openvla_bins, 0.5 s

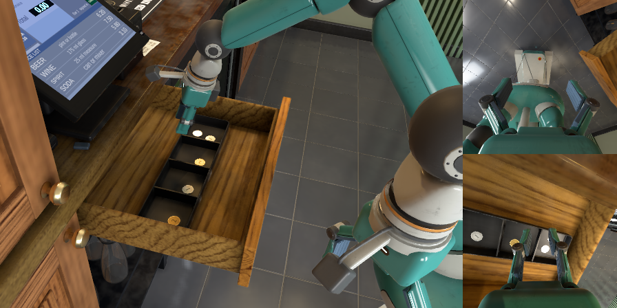R -111 -75 930, -34 58 73, -9 -80 59, 32. L 148 159 457, -9 74 66, -52 -60 61, 96. Camera 650, 9 -75 -66

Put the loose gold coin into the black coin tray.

104 157 93 167 77 103 86 128 128 128 128 128 128 255
